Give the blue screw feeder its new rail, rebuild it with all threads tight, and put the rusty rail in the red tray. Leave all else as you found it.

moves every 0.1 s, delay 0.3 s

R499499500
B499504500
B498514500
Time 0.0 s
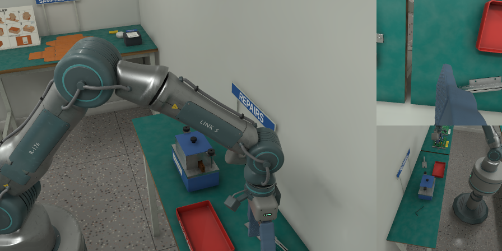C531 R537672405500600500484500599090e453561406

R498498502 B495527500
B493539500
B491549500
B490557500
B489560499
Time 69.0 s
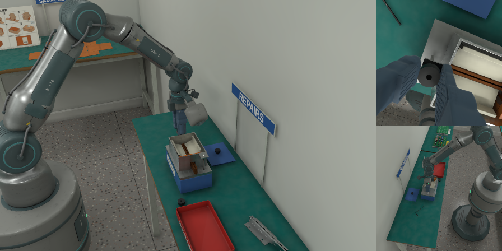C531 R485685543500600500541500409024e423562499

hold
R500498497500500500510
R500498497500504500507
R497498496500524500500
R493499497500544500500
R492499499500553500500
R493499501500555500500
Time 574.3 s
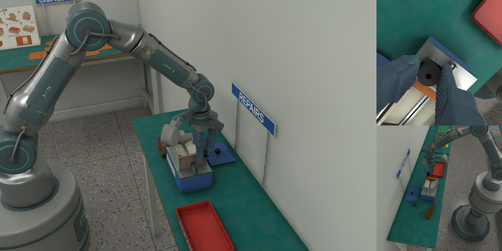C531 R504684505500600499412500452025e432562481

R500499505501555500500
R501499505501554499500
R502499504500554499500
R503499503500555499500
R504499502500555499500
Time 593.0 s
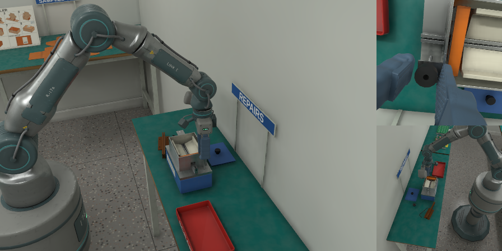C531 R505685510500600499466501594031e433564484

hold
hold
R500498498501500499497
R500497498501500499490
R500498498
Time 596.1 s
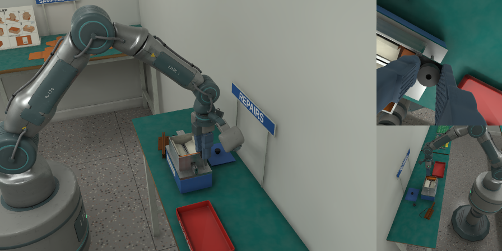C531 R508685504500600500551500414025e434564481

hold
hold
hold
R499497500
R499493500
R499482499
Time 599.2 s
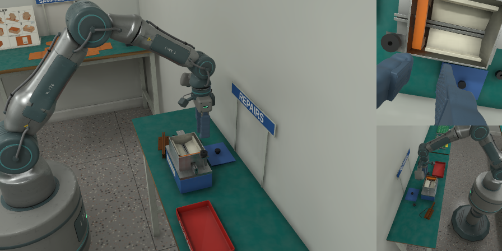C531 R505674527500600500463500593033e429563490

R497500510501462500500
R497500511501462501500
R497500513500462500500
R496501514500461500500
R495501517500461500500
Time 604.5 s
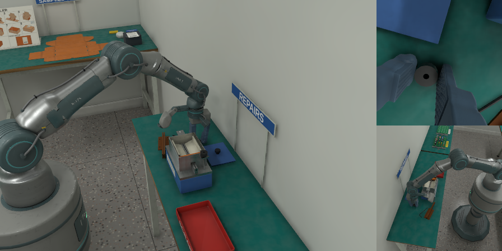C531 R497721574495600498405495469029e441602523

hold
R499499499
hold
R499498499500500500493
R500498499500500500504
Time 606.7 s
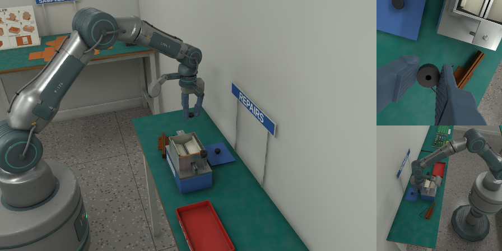C531 R488678557496600499405496469025e425567505

R492516484
R497505494
hold
hold
hold
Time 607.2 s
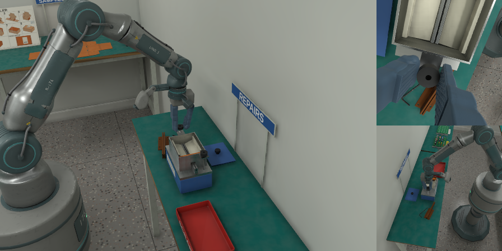C531 R481682544494600498405493468025e422562499

hold
R500499499499500501500
R500500499
R500501499500500500500
R499501499
R499501499
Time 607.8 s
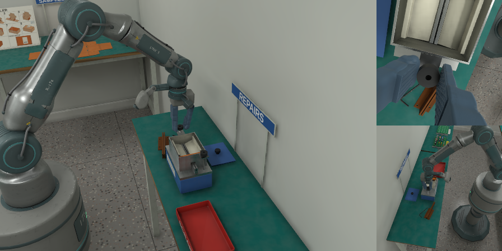C531 R481683544493600497405492468025e423563500

R499502499
R499502499
R499502499
R499502499
R499498499
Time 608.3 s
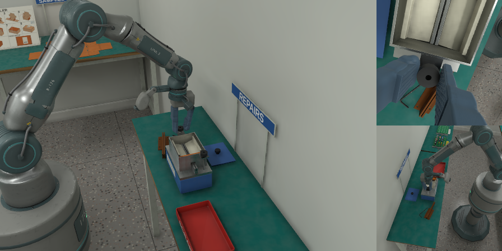C531 R481684544493600497405493468025e423563500

hold
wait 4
R499499501500523500500
R499499504500546500500
R500499505500554500500
R501499505500555500500
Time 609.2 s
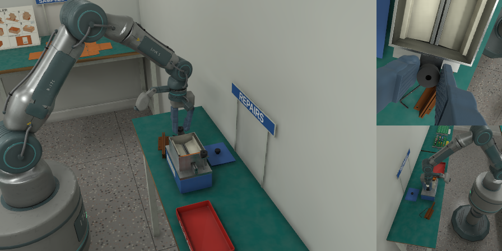C531 R481684545493600498401493492025e424563500

R502499504500555499500
R503499503500555499500
R504499502501555499500
R505499501501555499500
R505499500500555500500
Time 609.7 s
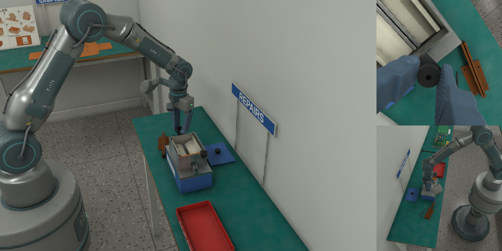C531 R482684548494600504435493575025e424563500

R505499499500555500500
R505499497500555499500
R505499496500555499500
R504499495499554499500
R503499494499554500500
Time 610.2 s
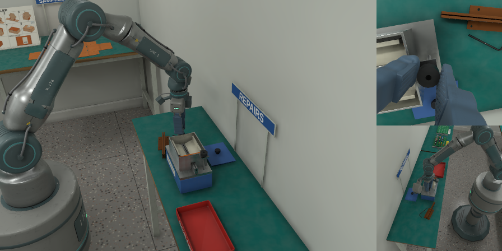C531 R485685549501600507533493594025e423562499

R502499493500555500500
R501499492500555499500
R500499492499555500500
R499499492499555500500
R497499492499555500500
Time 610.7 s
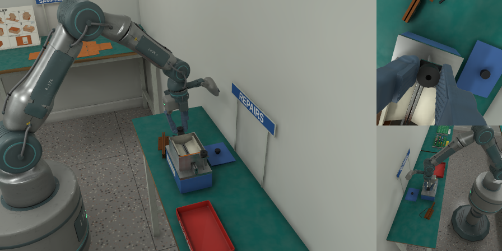C531 R487685546507600502599493509025e422562499

R496499493499551500500
R497499495499532500500
hold
hold
hold
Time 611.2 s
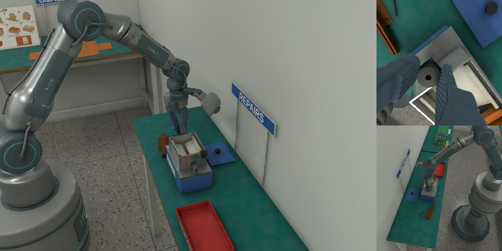C531 R487685543506600497575493435025e422562500

R499499498502500503510
R500498498504496506506
R502498500503476505500
R503498504501455502500
R501499506500446500500
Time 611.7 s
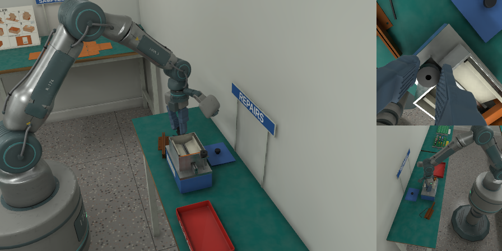C531 R487685543501600499576499435031e424563499

R499499506501445499500
R498498506501445500500
R497498505501445500500
R496499505501446500500
R495498504501446500500
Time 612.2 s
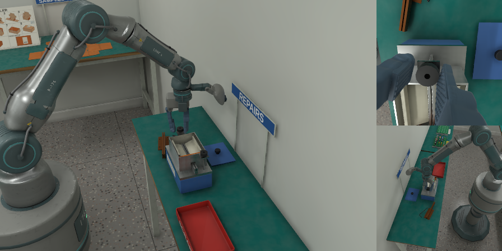C531 R487685546500600500597500525031e425564500

R494498503501445500500
R493498502501445500500
R492499500500445500500
R492499499500445500500
R493499498500446501500
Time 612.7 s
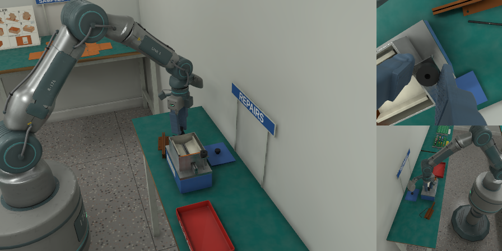C531 R485684549500600500527500596031e423564501

R494498496500446501500
R494499495500445500500
R494499494501445500500
R495498493500445501500
R497498492500446501500
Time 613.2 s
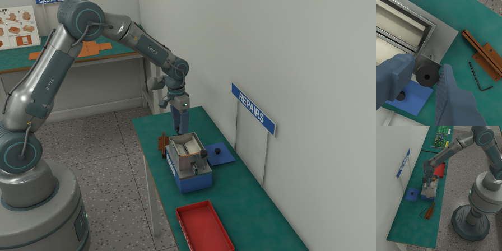C531 R482685548501600500430500572031e421562501

R499499492500446500500
R500499492500445500500
R501499492500445500500
R502499493500445500500
R504498494500445500500
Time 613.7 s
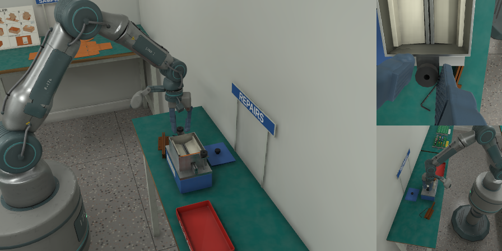C531 R481685544500600500403500475031e421561499

R505498495500445500500
R506499496500445499500
R505499497500445499500
R505498499500446500500
R506498500500450500500
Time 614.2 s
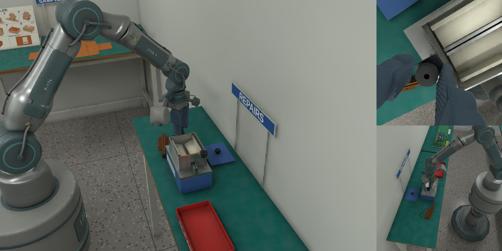C531 R483685542500600500473500404031e422561498

R504499500500468499500
hold
hold
hold
R499498499501500500497
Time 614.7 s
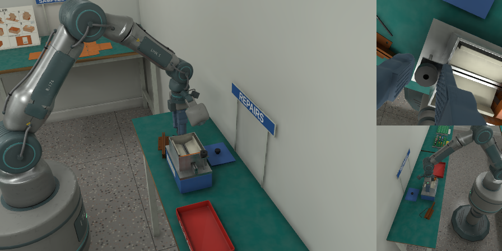C531 R486685542500600500542500409031e423562498

R498497500501500500490
hold
hold
hold
R500498498500504500500
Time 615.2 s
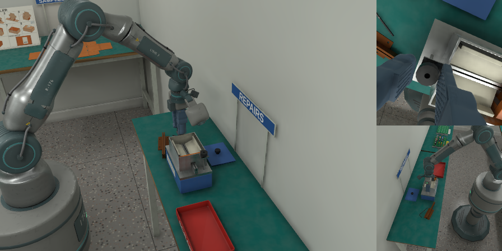C531 R485684542500600500541500409024e423562498

R497498498500524500496
R495499497500544500500
R494499498500553500500
R494499499500555501500
R494499500500555501500
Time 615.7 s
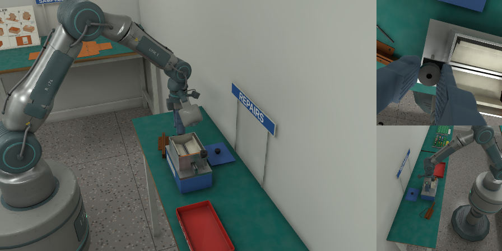C531 R484684542501600500508500400024e422561498

R494499501500555501500
R495499502500556501500
R496499503501556501500
R497499503501555500500
R498499503500555500500
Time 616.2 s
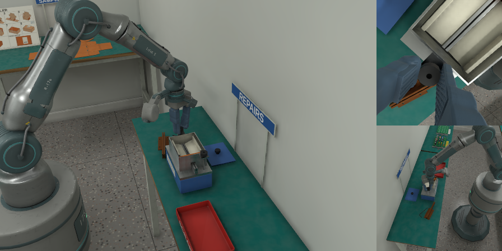C531 R481684544500600500412500452024e421561499

R499499504500555501500
R500499504501555500500
R501499503501556500500
R502499503501556500500
R503499502500555500500
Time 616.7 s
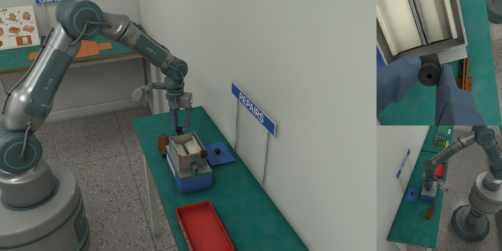C531 R482684547500600500414500552024e421562500

R504499501500555500500
R504499500500555500500
R505499499500555500500
R505499498500555500500
R505499497500555499500
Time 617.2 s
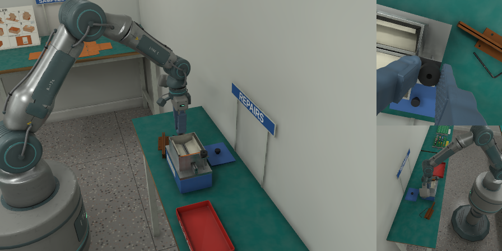C531 R484684548499600500492500600024e423563501

R504499496499555499500
R503499495499555500500
R503499494499554500500
R502499493499554500500
R500499493499555500500
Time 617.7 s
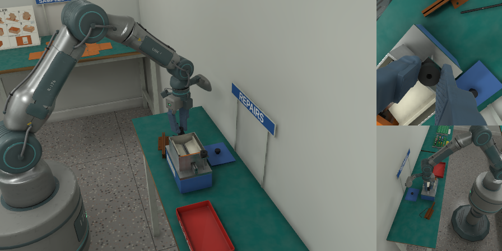C531 R487684547499600501582500557024e424564501

R499499493499555500500
R498499493499555500500
R497499493499551500500
R498499495499531500500
R499499497499511500500
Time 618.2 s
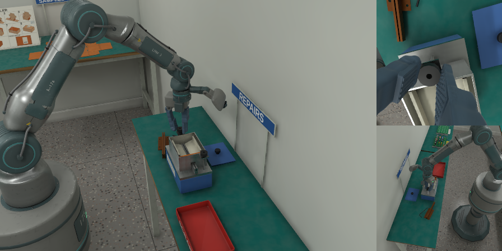C531 R487684544500600501590500457024e424563499

hold
hold
R501499498500499500510
R501499497500495500507
R503499500500476500500
R503499503500456500500
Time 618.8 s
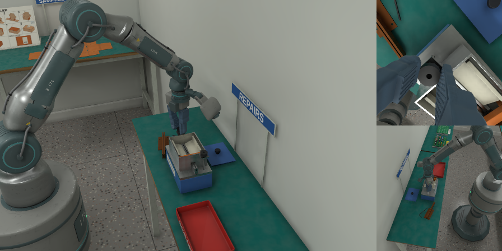C531 R486684543500600501574500433024e424563499

R501499506500446500500
R499498506500445500500
R498498506501445500500
R497498505501445500500
R496498505501445499500
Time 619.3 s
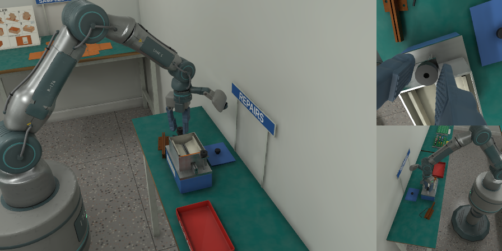C531 R488685545500600500600500493031e425564500

R495498504501445500500
R494499503501446500500
R493499502501446500500
R492498500500445500500
R492498499500445500500
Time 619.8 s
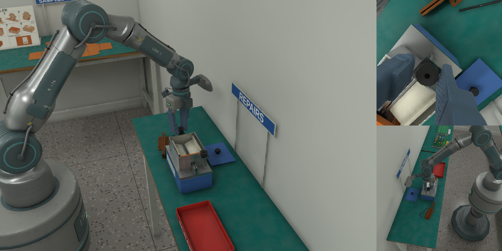C531 R486684548500600500555500583031e424564501

R493499498501445500500
R493499496501445501500
R494499494500446501500
R495498494500446500500
R496498493500445500500
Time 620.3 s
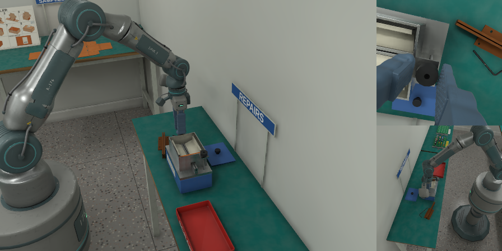C531 R482685549500600501455499590031e422562501

R496498492500445500500
R498499492500445500500
R500499492500445500500
R502499492500445500500
R503499493500446499500
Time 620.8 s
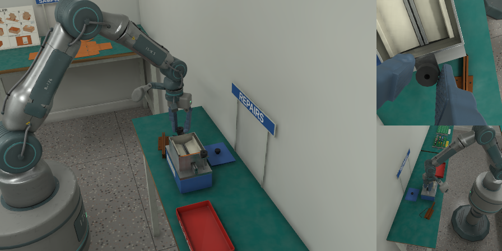C531 R480684545500600501400500507031e421561499

R503499494500446499500
R504498495500445500500
R506498496500445500500
R506499497500445499500
R505499499500445499500
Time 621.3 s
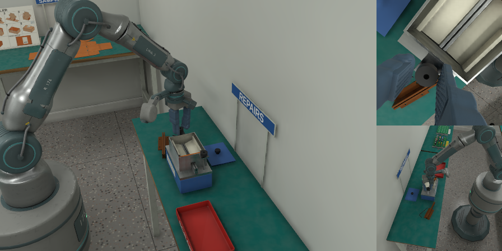C531 R482685542500600501444500417031e422561498

R505498500500449499500
R504498500500469499500
R501499499500490500500
R499499499501499500500
hold
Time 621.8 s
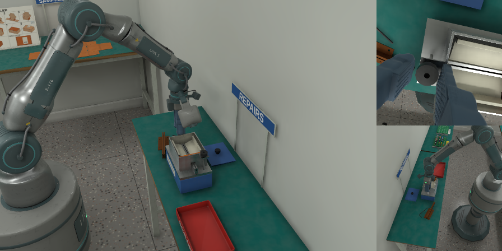C531 R485684542500600500538500407031e423562498

hold
R499498499499500500497
R498498500499500500491
hold
hold
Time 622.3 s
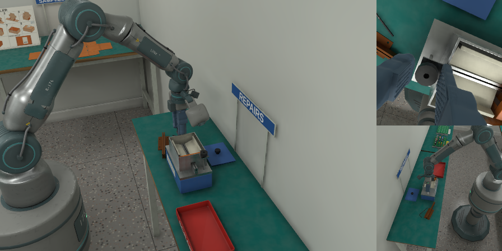C531 R486685542500600501541501409031e423562498

hold
R499498498500504500494
R497498498500523500500
R495498498501544499500
R493498498500554499500
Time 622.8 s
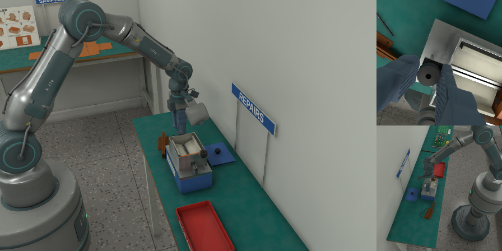C531 R485685542500600499541500409025e423562498

R493498499500555500500
R494498501501555501500
R494498502501555501500
R495498503501555501500
R496498503501555500500
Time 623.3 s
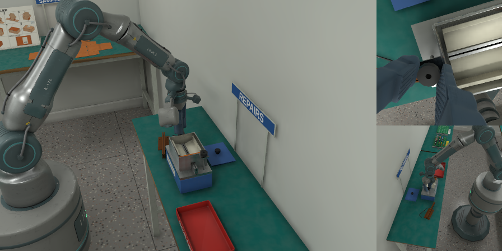C531 R483685542501600499457500410025e421561498

R497498504501555500500
R498498504501554500500
R500498504501554500500
R501498504500555500500
R502498503500555500500
